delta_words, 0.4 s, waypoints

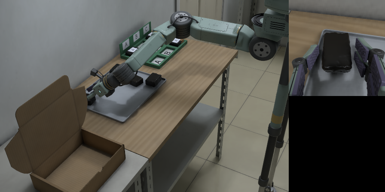R -301 959 1331, -72 63 30, 39 0 92, 65. Base. Camera 999, -3 59 81, 100 5 0

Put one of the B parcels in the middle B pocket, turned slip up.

R down 4 close 17 B500500500
